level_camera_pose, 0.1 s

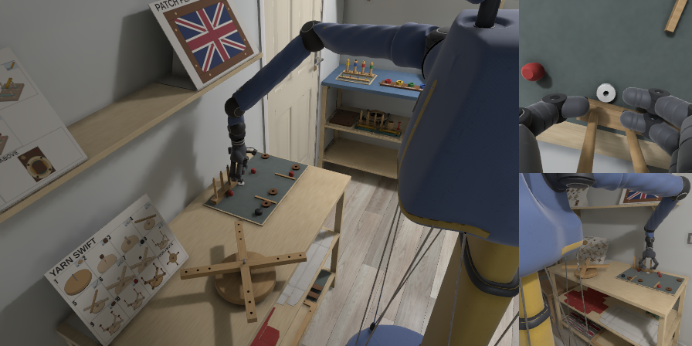R -132 1056 1474, 1 100 0, -29 0 -96, 36, tips 0 -30 158, 15 29 160, -15 29 160. Base. Camera 1112, -2 58 82, 100 4 0
R467764619501600500471500404036t500500500i500500500m500500500 B500500500

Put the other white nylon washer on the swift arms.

R467767619501600500471500404037t500499500
